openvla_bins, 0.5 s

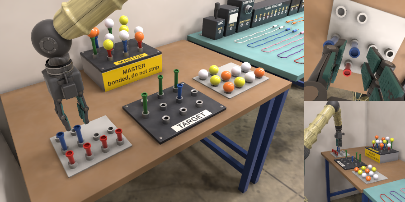R -221 49 672, 4 83 56, 83 -34 45, 39. Camera 514, -4 -83 -56

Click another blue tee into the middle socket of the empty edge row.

129 139 135 128 128 128 89
